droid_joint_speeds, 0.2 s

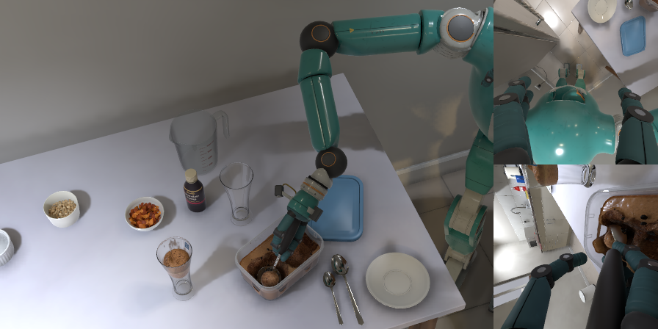R joints 84 85 -79 101 -163 45 95, 683 -415 903, 87 -19 -46, -45 10 -89, 30, tips 0 7 137, 12 61 145, -12 49 147. L joints 156 42 -72 88 -43 105 1, 307 -32 1230, -1 0 -100, 0 -100 0, 126, tips 0 75 145, 12 -74 147, -12 -74 147. Torso joints 413. Camera 1497 54 2443, -51 -33 -79, -47 88 -6

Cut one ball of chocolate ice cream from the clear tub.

[0.00, 0.00, 0.00, 0.00, 0.00, 0.00, 0.00, 0.63, 0.000, -0.084, 0.034, 0.000, 0.000, 0.000, 0.000, 0.012, -0.004, 0.00, 0.00, 0.00, 0.00, 0.00, 0.00, 0.00, 0.00, 0.000, 0.000, 0.000, 0.000, 0.000, 0.000, 0.000, 0.000, 0.000, 0.000]
